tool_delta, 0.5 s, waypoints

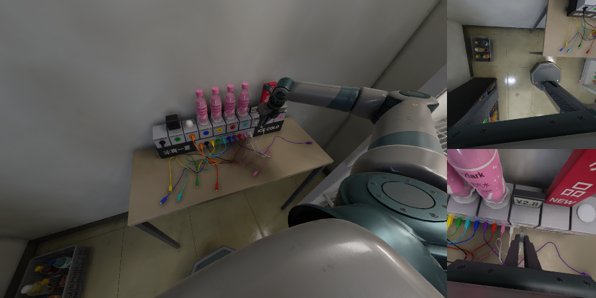R 211 544 637, -10 95 30, 95 0 31, 12. L -583 179 24, 8 99 -9, 88 -3 47, 128. Base. Head -27 50. Camera 684, 0 76 64, 100 0 0

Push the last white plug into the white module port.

R504500503500500501488 L499499500 B500500500
